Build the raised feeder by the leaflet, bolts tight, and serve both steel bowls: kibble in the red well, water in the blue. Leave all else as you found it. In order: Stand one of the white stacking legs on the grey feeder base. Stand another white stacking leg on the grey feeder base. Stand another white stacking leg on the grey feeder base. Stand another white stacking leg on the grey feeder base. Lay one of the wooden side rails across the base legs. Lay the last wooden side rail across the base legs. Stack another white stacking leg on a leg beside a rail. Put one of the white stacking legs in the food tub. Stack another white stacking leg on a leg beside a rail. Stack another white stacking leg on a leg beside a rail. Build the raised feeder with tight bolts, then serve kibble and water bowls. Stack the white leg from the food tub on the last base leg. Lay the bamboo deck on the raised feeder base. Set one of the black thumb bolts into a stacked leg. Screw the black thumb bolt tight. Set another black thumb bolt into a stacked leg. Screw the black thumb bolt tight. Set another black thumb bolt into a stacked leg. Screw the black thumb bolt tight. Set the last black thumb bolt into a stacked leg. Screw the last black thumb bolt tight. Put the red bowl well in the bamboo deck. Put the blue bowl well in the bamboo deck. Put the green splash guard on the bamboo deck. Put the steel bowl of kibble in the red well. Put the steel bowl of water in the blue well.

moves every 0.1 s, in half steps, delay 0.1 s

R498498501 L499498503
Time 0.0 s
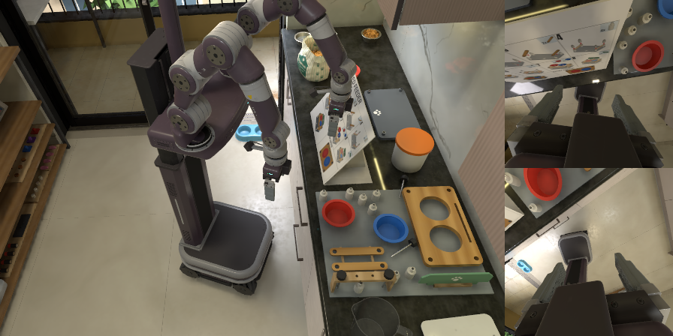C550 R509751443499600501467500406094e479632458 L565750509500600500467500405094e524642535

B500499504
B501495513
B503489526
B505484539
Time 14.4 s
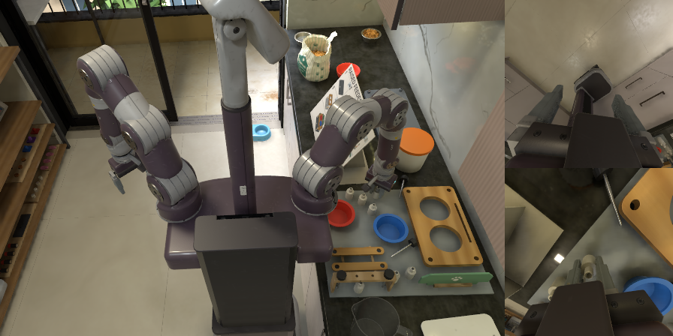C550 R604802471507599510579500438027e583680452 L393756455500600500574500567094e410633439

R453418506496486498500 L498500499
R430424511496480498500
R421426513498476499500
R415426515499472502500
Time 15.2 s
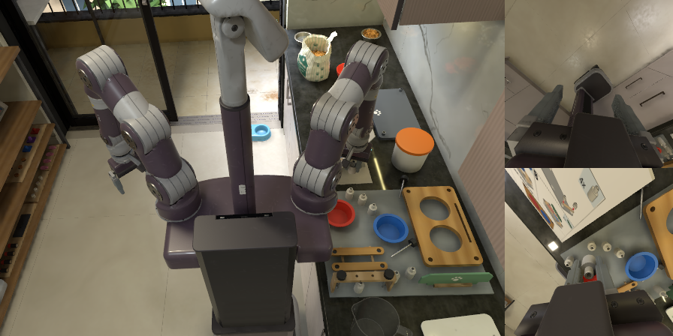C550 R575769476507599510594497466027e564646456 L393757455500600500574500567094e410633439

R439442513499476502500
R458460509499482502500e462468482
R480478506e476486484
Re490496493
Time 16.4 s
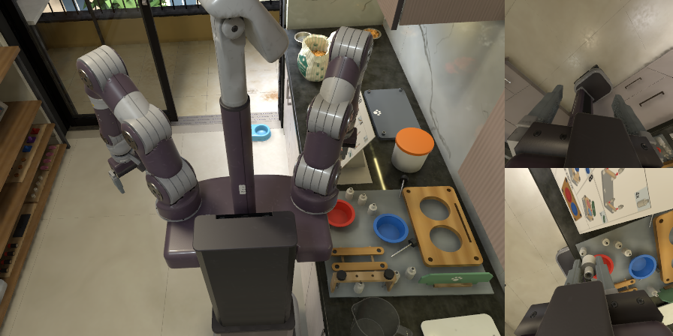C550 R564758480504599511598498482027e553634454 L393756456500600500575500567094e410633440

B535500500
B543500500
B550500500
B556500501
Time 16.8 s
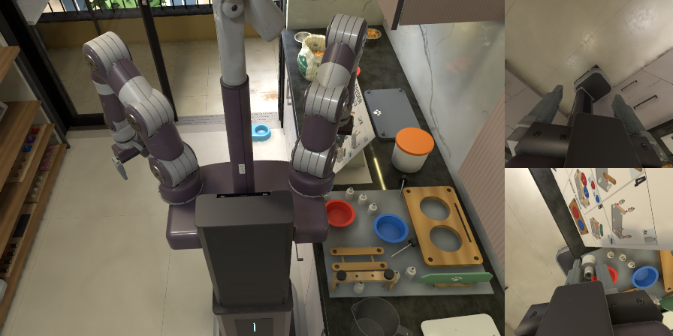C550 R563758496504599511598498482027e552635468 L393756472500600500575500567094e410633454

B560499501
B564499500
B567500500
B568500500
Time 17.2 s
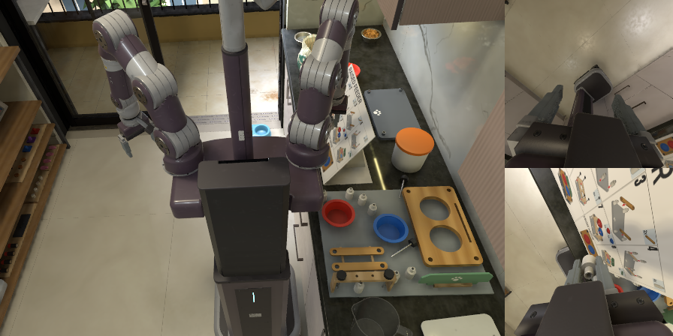C550 R563758522504599511598498482027e552634493 L392756498500600500574500567094e409633479

B568500500
B567500500
B564500501
B560500501
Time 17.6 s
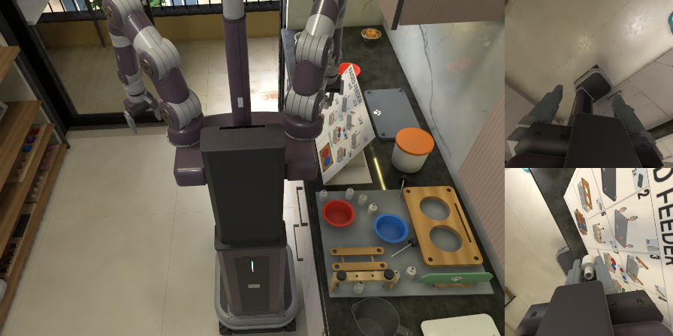C550 R561758551504599510598498482027e551634522 L391757527500600500574500567094e408633508

B555500500
B549500500
B542500500
B534500500
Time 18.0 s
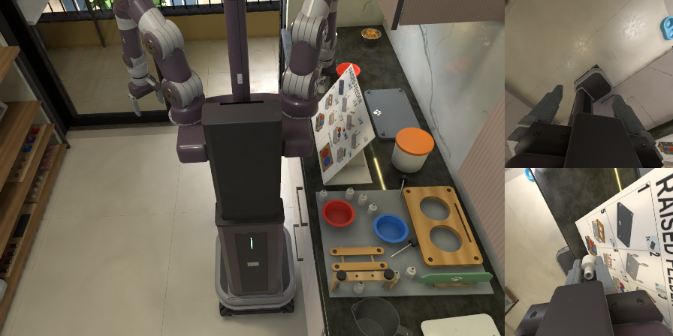C550 R561758574504599510598497482027e550634546 L390757549500600500574500567094e407633531

B526499500
B517500500
hold
hold
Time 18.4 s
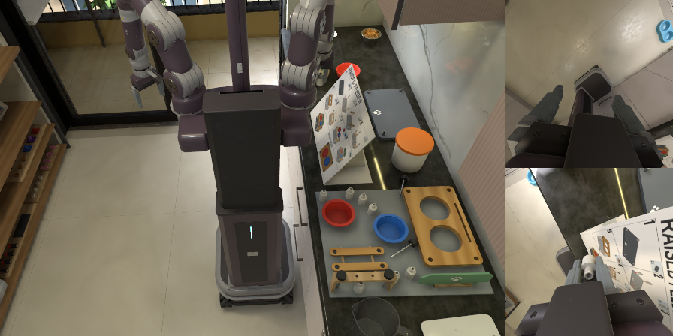C550 R560758584504599510598498482027e549634557 L390757559500600500574500567094e407633543

hold
hold
hold
hold
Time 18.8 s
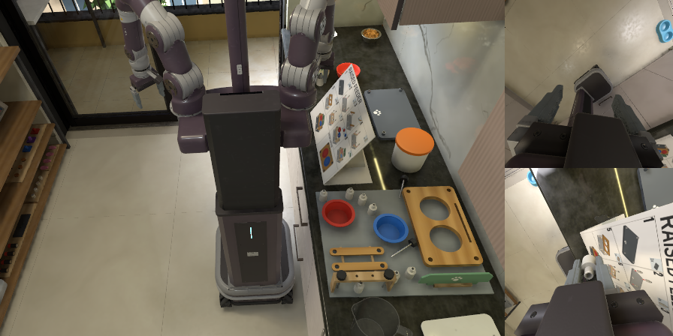C550 R560758583504599511598498482027e549634558 L390756558500600500574500567094e407633543

hold
hold
hold
hold
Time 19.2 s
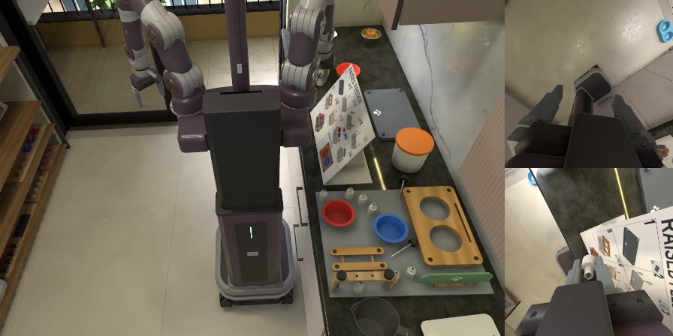C550 R560758583504599510598498482027e549634558 L390757559500600500574500567094e407633543

R501506498e500508500 L501506498e500508500
R501520498e500522500 L501520498e500522500
R500536500e500536500 L500536500e499536502
R500548500e502548505 L500548500e496546505
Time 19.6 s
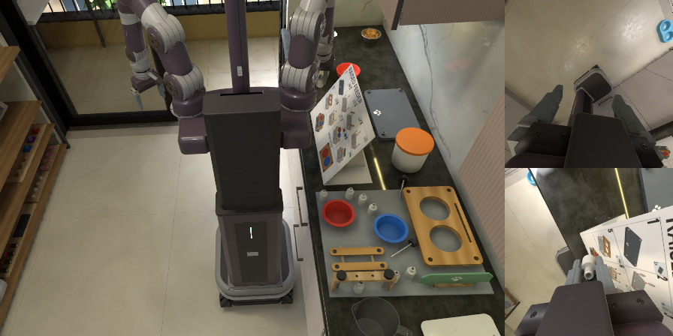C550 R560761583504599510598498482027e549637558 L390760559500600500574500567094e407635543

R501554498e503552508 L501552498e495552506
R499550497e503548504 L501550498e496548503
R499544497e500544500 L501544498e500546500
R502542496e500544500 L499542497e500544500
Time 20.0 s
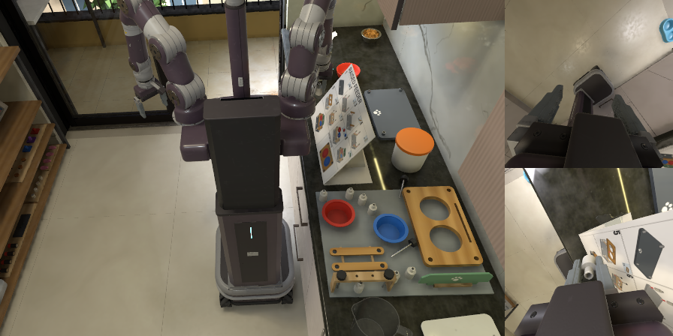C550 R560773583504599511598497482027e550647559 L390771559500600500574500567094e406645544

R502542496e500542500 L499542497e501542498
R501540498e499542497 L501540498e503542499
R499532497e495536491 L501532498e508536493
R500518500e494522488 L501518498e509522491
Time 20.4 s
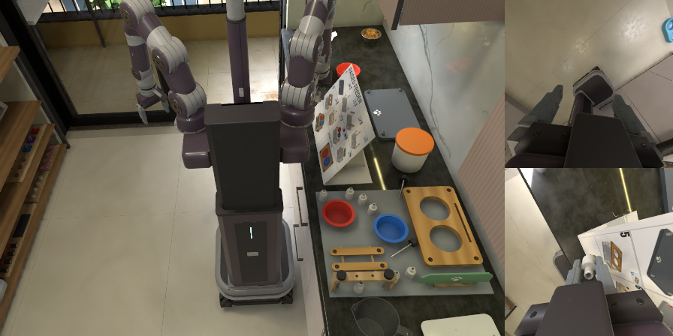C550 R560781583504599510598498482027e550656559 L390780559500600500574500567094e406655544

R501504498e496508494
hold
hold
hold
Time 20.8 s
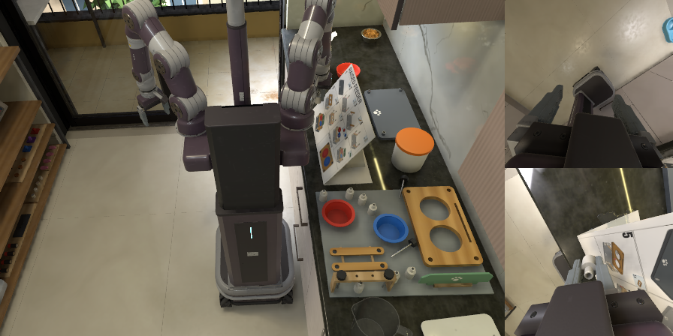C550 R560783583504599511598498482027e549659557 L390781559500600500574500567094e407657543

R501498503
R507490519500498500500
R514480540500494500500
R523468567500490500500
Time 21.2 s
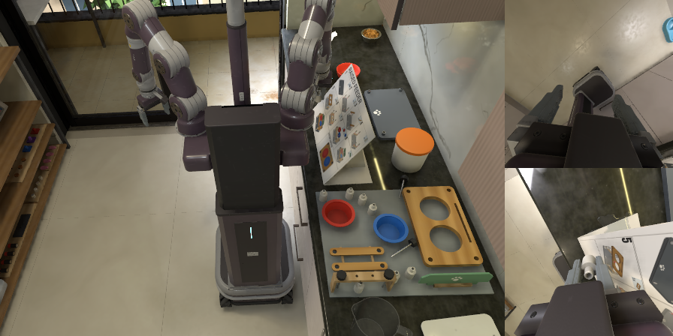C550 R561782586504599510599498483027e549659558 L390781559500600500574500567094e407658543

R530458585500488500500
R534454596500488500500
R535454599503488499500
R539456599503488499500
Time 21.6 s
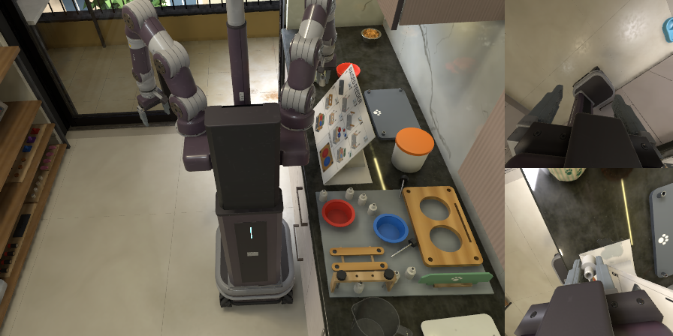C550 R567773604503599510600498492027e549659560 L390781559500600500574500567094e407658543

R546460593502490501500
R563470581502496501500
R583482567502504501500 L501498498
R599496548502510501500
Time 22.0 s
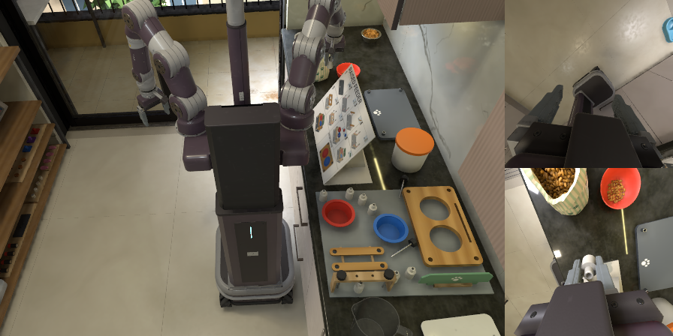C550 R578766624502599510600499497027e553664567 L390781559500600500574500567094e407658543

R610508531503514499500
R611514509503516499500
R608516492503520499500
R601520471503526499500
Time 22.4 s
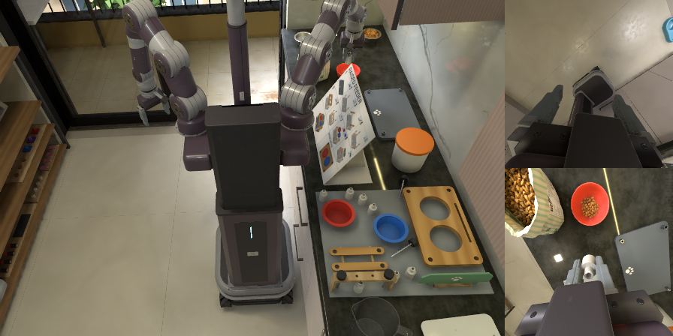C550 R600767630501599511599500487027e565675572 L390781559500600500574500567094e407657543

R592522451501532498500
R588522436501536498500
R587522426501538498500
R586524422501538498500
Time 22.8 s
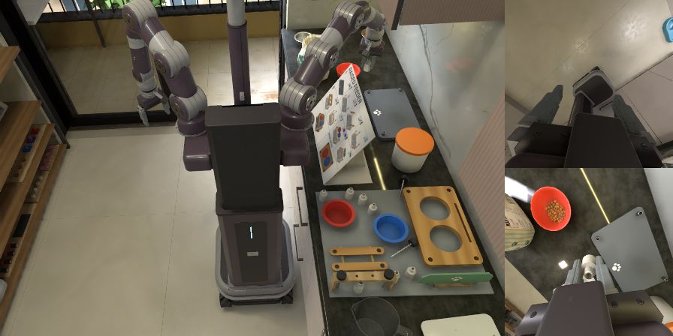C550 R620772620504599511593501464027e576680569 L390781559500600500574500567094e407657543

R588524423500538500500
R587522424500538500500
R584524423499536497500
R577524417499534497500
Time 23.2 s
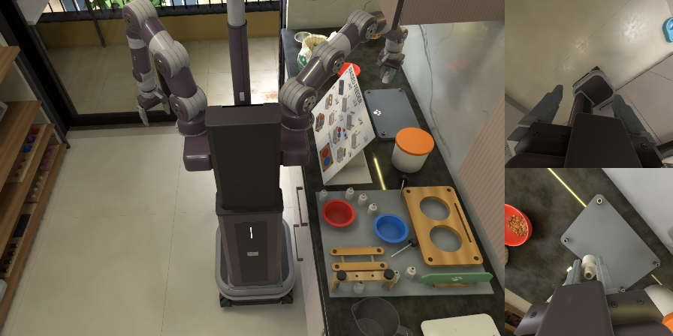C550 R639777605506599510580501441027e586685562 L390781559500600500574500567094e407658543

R572526410501530498500
R562526403501524498500
R553528399498520499500
R548528396498518499500
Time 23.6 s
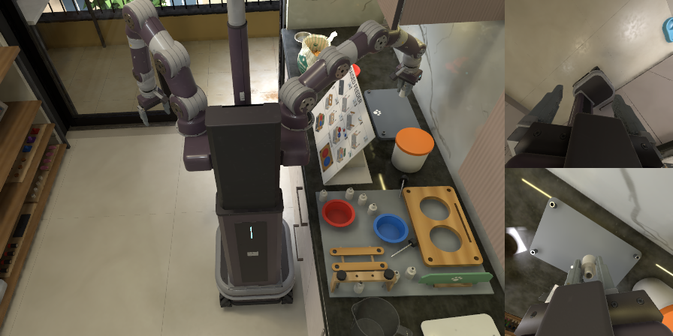C550 R654783587508599509567501426027e595691554 L390781559500600500574500567094e407658543

R546528396498518499500
R543528396501518498500
R541526400501516498500
R531520422498512499500
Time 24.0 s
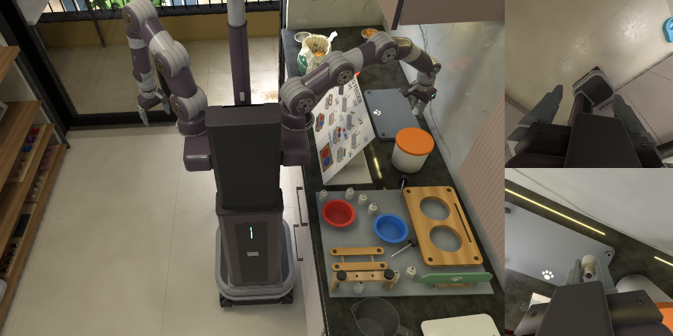C550 R664789566509599508557501418027e602695543 L390781559500600500574500567094e407658543

R522512446498508499500
R509506473
R502500492
hold
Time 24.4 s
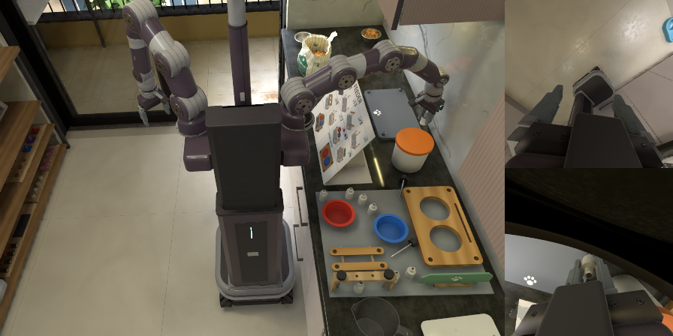C550 R668792556509599507553501415027e605699537 L390781559500600500574500567094e407658543

R498496499500502500500
hold
R498498499
hold
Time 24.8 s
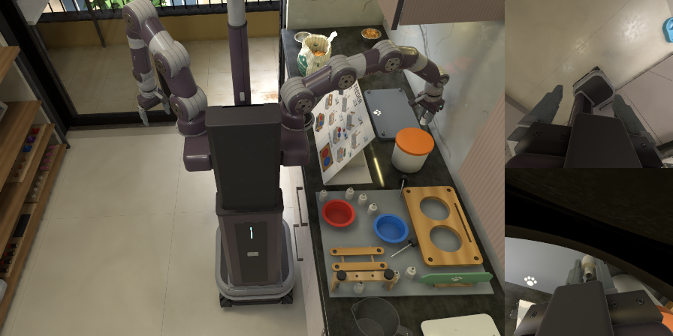C550 R668792556509599507552501415027e605699537 L390781559500600500574500567094e407658543

hold
R497496501
hold
R497498501
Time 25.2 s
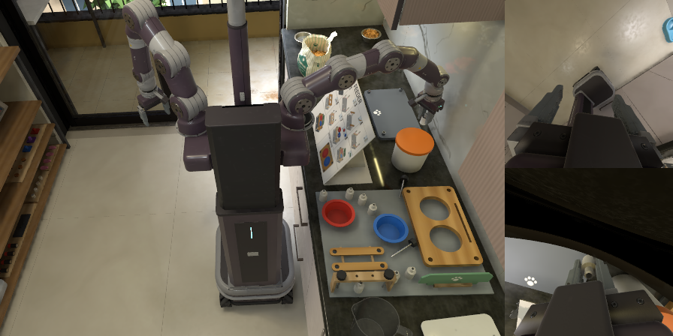C550 R668792556509599507552501415027e605699537 L390781559500600500574500567094e407658543

hold
hold
hold
R495512497
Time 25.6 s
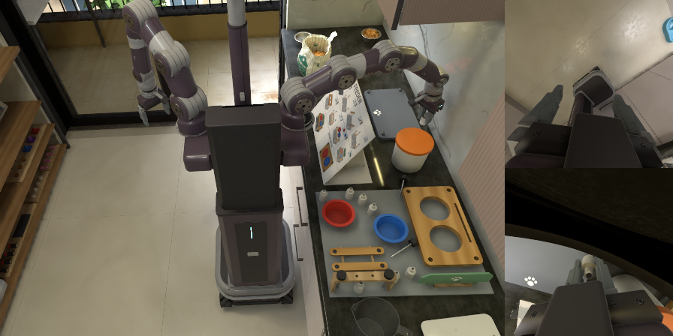C550 R668792556509599507552501415027e605699537 L390781559500600500574500567094e407658543

R491528496
R493538497503500499500
R495538497
R496530498
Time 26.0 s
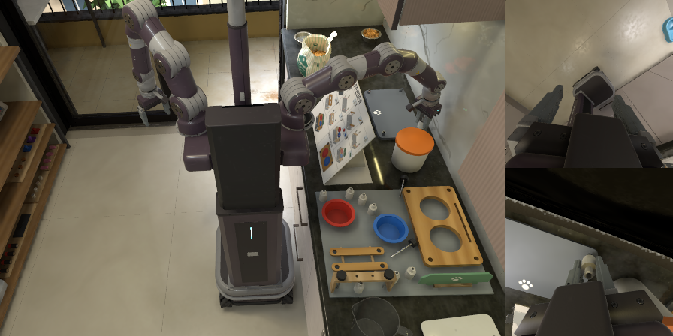C550 R667799556509599507553501415027e606702537 L390781559500600500574500567094e407658543

R496522498
R498518499
R497518501
R497518501
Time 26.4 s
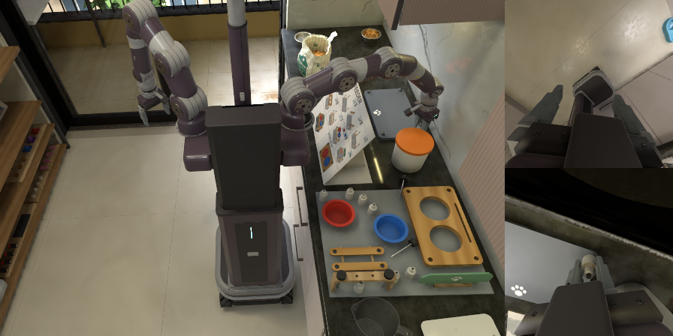C550 R667804556510599508552501415027e607706537 L390781559500600500574500567094e407658543

R498514499
R500508500
hold
hold
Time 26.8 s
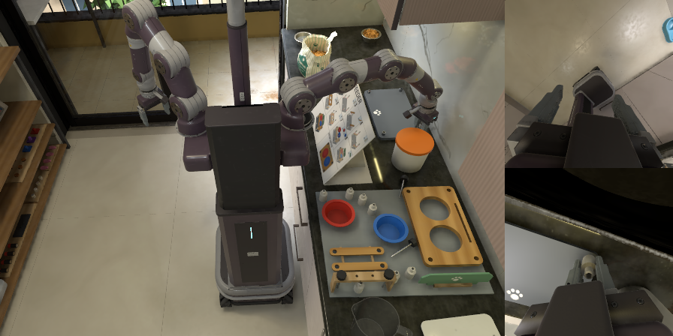C550 R667807556510599507552501415027e607708537 L390781559500600500574500567094e407658543

hold
R498500499500500500519
R496494498
R495480497
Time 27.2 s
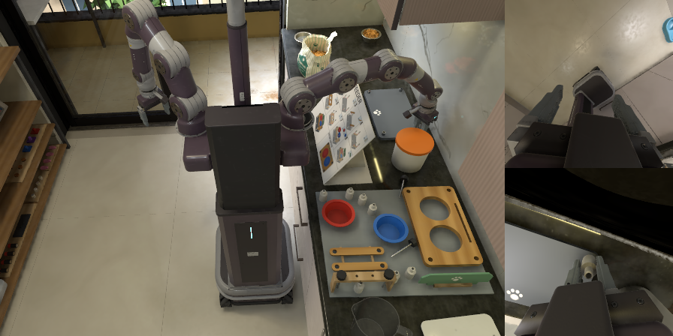C550 R667807556510599507552501415044e607708537 L390781559500600500574500567094e407658543

R495460497
R493438497
R492428494
R494434495
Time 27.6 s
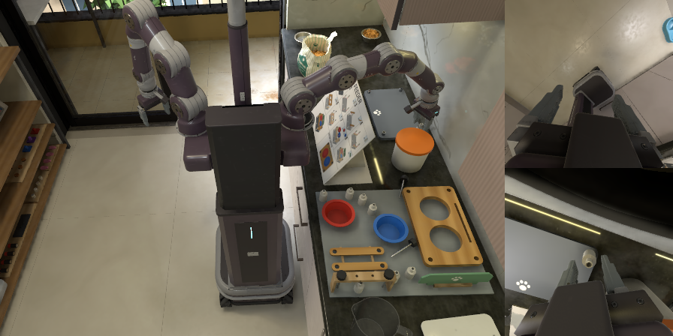C550 R666797555510599507552501415046e606701537 L390781559500600500574500567094e407658543

R495450497
R496472498
R498488499
hold
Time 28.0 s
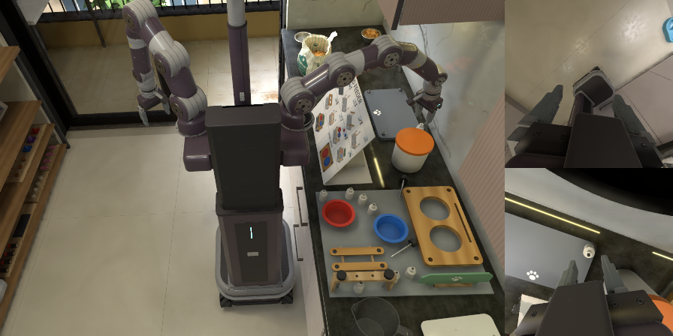C550 R665789555510599507552501415046e603694536 L390781559500600500574500567094e407658543

hold
B499500500
B490500500
B477500499
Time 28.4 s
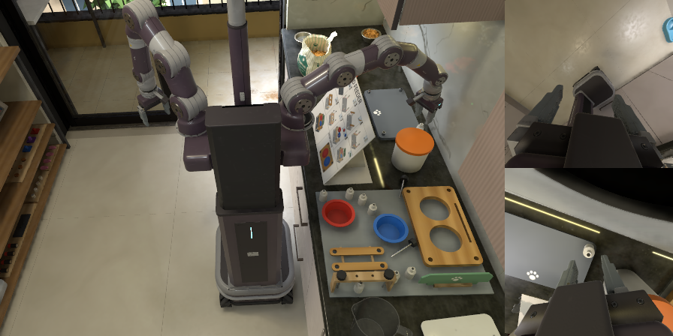C550 R665789555510599507552501415046e603694536 L390781559500600500574500567094e407658543

B467500499
B468500499
B479500499
hold
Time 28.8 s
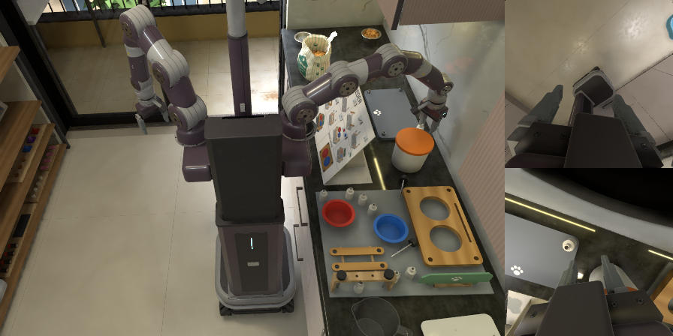C550 R666789540510599508552502415046e604694524 L391780545499600501574500567094e407657532

hold
hold
hold
hold
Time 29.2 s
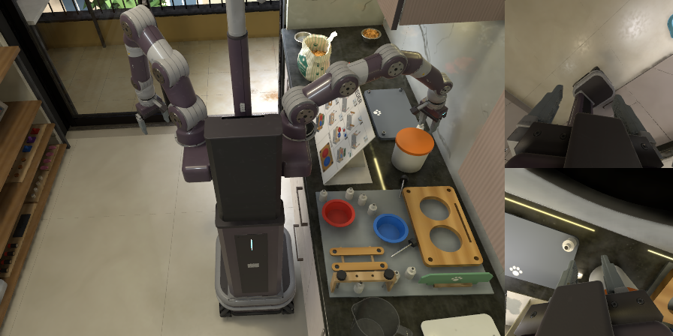C550 R666789542510599507552501415046e604694523 L391781547500600500575501567094e407658531

hold
hold
hold
hold
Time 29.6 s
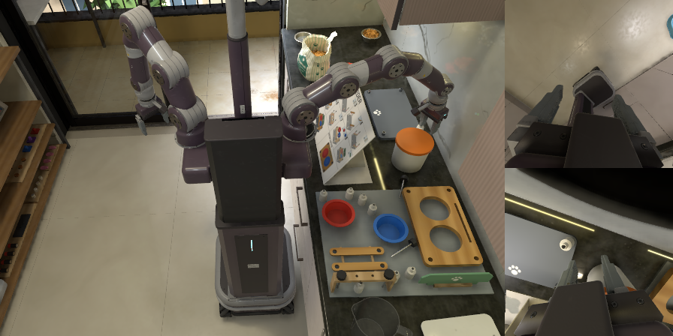C550 R666789540510599507552501415046e604694522 L391781545500600500575500567094e408658530

hold
R501486480500504500500
R505472458500510500500
R509454434500518500500
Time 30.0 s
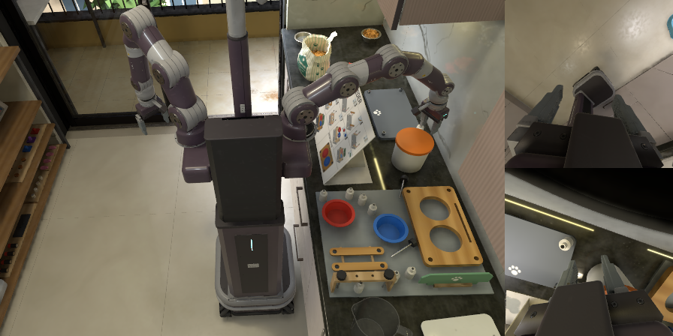C550 R667788538510599507550501414046e604693522 L391781546500600500575500567094e407658530

R510442418500522500500
R506442408500524500500
R497448403500526500500
R478464401500526500500
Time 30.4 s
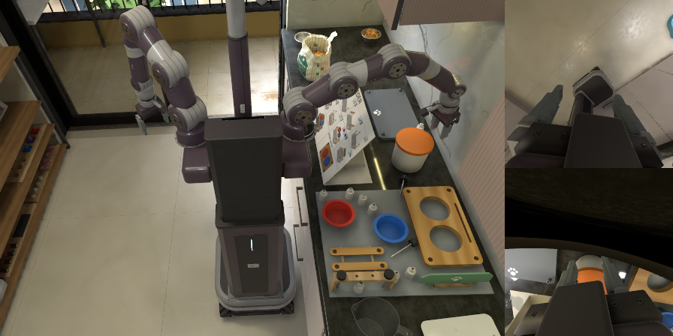C550 R669777521511599506536502407046e602687513 L391781546500600500575500567094e407658530

R458480402498524499500
R443496406497524501500
R430508414497522501500
R420514422499520502500
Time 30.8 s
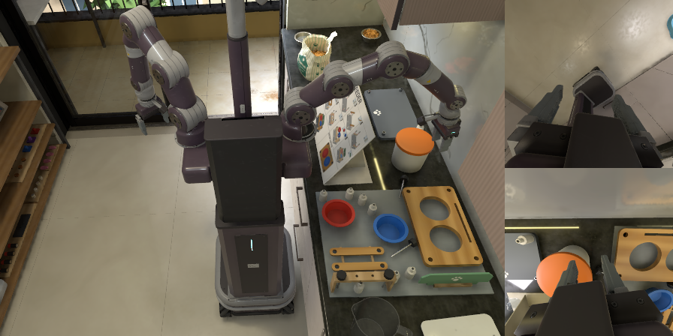C550 R660774501512599503518501402046e597678503 L391781546499600500575500567094e408658530

R414518430499516502500
R409520439499512502500
R404522445497508501500
R402522451496508503500
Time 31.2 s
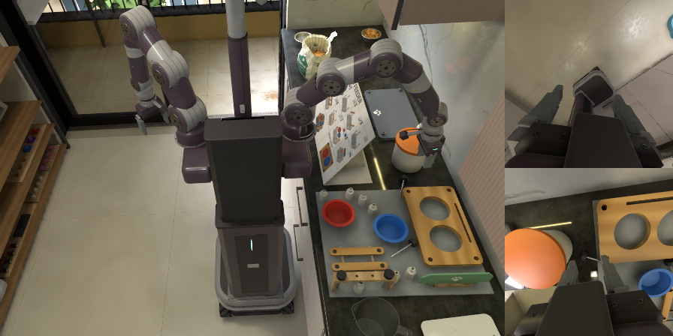C550 R643778486512599502508501400046e589671495 L391781546499600500575500567094e408658530

R400524454495508502500
R400524454495510502500
R400524454494512504500
R398526458496512505500
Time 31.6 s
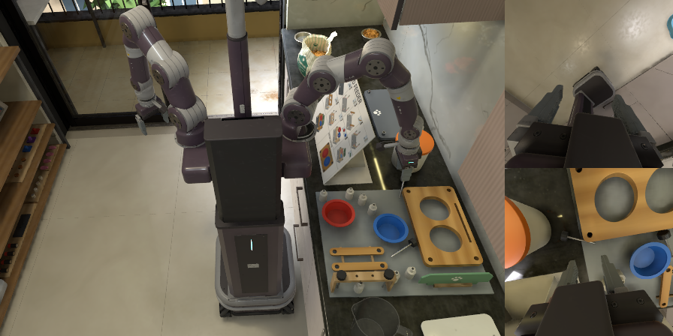C550 R622783476512599498501498400046e581666489 L391781546499600500575500567094e408658530

R397526464496512503500
R394526481497520501500
R393526496499526502500e477498478
R406524511502524501500e493498477 Le497498501
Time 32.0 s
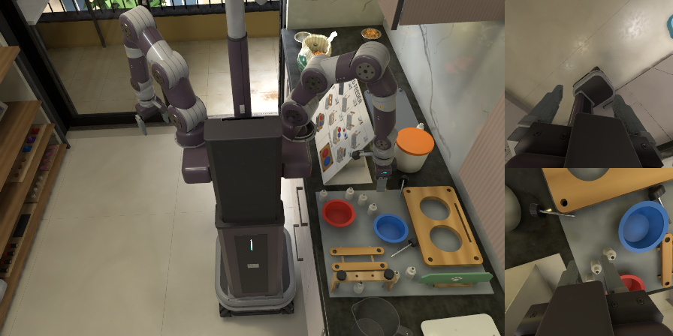C550 R601788470511599495488496401046e575665483 L390781545500600500575500567094e408658530

R422520520503520499500e492502480
R432518523505518498500
R444514520505518498500
R455510516503514499500
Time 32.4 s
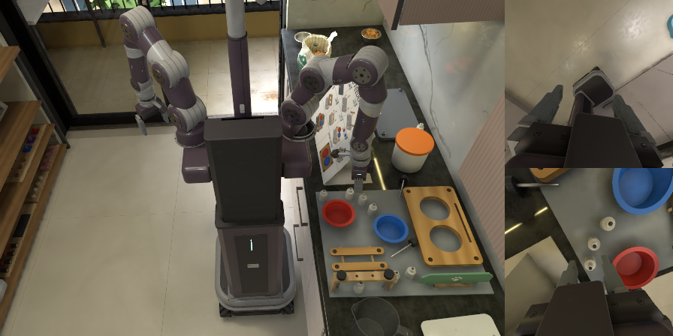C550 R585793473511599496473499404046e573666479 L390781546500600500575500567094e408658530

R475506510
R491502505500502500500
hold
hold
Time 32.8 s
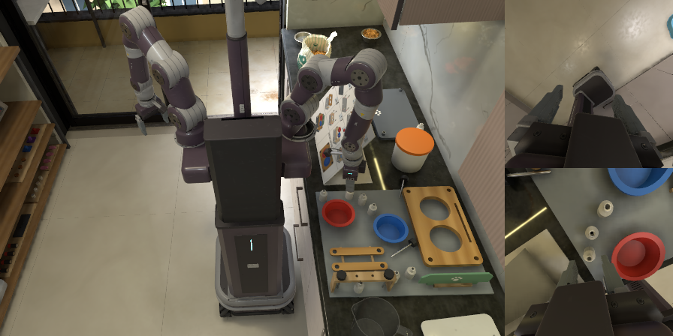C550 R580794475512599496469500405046e572667478 L390781546500600500575500567094e408658530

hold
hold
R502500501
hold
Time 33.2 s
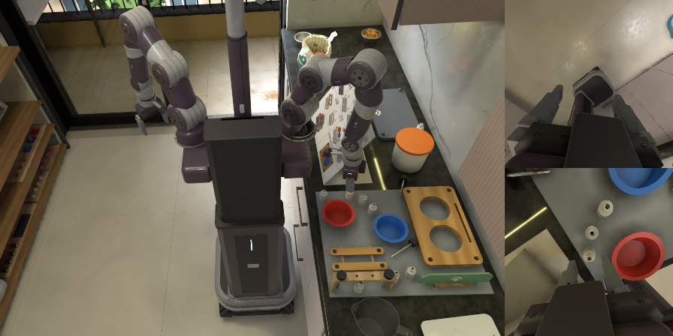C550 R580794475511599496469500405046e572667478 L390781546500600500575500567094e408658530

R502500501
hold
hold
R500502500
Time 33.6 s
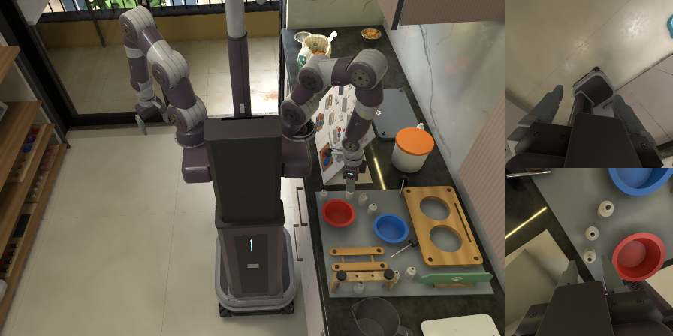C550 R580794475511599496469500405046e572667478 L390781546500600500575500567094e408658530

R498518499
R498534499
R500546500
R503550499
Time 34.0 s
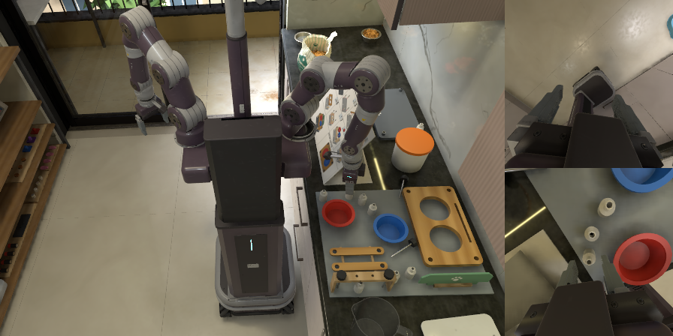C550 R580799475511599496469500405046e575671476 L390781546500600500575500567094e408658530

R503544499
R503534499
R502520501
hold
